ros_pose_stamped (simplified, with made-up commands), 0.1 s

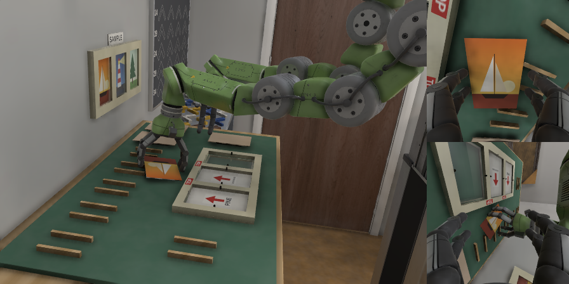R 533 -217 139, 0 86 -52, 0 52 86, 107, tips 18 -61 147, 18 61 147, -18 61 146, -18 -61 146. L 627 -57 37, 15 6 -99, 92 36 16, 106, tips 18 61 147, 18 -61 147, -18 -60 147, -18 61 147. Base. Camera 352 924 489, 12 -93 -35, -99 -15 7
right_pose: {position: {x: 0.5329, y: -0.2169, z: 0.1394}, orientation: {x: 0.001, y: 0.871, z: 0.492, w: 0.001}}
right_gripper: {position: 0.1068}
right_thumb: {thumb_x: 0.0184, thumb_y: -0.0615, thumb_z: 0.1465}
right_index: {index_x: 0.0184, index_y: 0.0613, index_z: 0.1469}
right_middle: {middle_x: -0.0184, middle_y: 0.0608, middle_z: 0.1464}
right_ring: {ring_x: -0.0184, ring_y: -0.0608, ring_z: 0.1463}
left_pose: {position: {x: 0.6265, y: -0.0570, z: 0.0367}, orientation: {x: 0.563, y: 0.822, z: 0.065, w: 0.045}}
left_gripper: {position: 0.1056}
left_thumb: {thumb_x: 0.0184, thumb_y: 0.0606, thumb_z: 0.1467}
left_index: {index_x: 0.0184, index_y: -0.0610, index_z: 0.1468}
left_middle: {middle_x: -0.0184, middle_y: -0.0604, middle_z: 0.1466}
left_ring: {ring_x: -0.0184, ring_y: 0.0605, ring_z: 0.1465}
base: {forward: 0.0000, left: 0.0000, turn_left: 0.000}

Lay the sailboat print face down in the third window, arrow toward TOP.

right_pose: {position: {x: 0.5330, y: -0.2169, z: 0.1394}, orientation: {x: 0.001, y: 0.871, z: 0.492, w: 0.000}}
right_gripper: {position: 0.1075}
right_thumb: {thumb_x: 0.0184, thumb_y: -0.0614, thumb_z: 0.1466}
right_index: {index_x: 0.0184, index_y: 0.0620, index_z: 0.1466}
right_middle: {middle_x: -0.0184, middle_y: 0.0612, middle_z: 0.1465}
right_ring: {ring_x: -0.0184, ring_y: -0.0611, ring_z: 0.1463}
left_pose: {position: {x: 0.6267, y: -0.0566, z: 0.0349}, orientation: {x: 0.563, y: 0.822, z: 0.065, w: 0.046}}
left_gripper: {position: 0.1058}
left_index: {index_x: 0.0184, index_y: -0.0613, index_z: 0.1467}
left_middle: {middle_x: -0.0184, middle_y: -0.0611, middle_z: 0.1467}
left_ring: {ring_x: -0.0184, ring_y: 0.0613, ring_z: 0.1466}
base: {forward: 0.0001, left: -0.0001, turn_left: 0.000}
